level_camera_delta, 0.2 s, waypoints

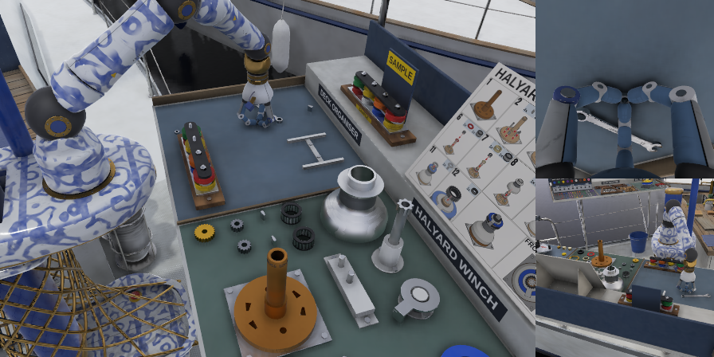R -23 718 1073, 0 100 0, -72 0 69, 10, tips 0 -13 132, 11 6 132, -11 6 132. Base. Camera 1577, 1 66 75, 100 -1 0

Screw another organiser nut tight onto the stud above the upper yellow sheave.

R500502500500500500490t500512491i484491486m517491486 B500501500
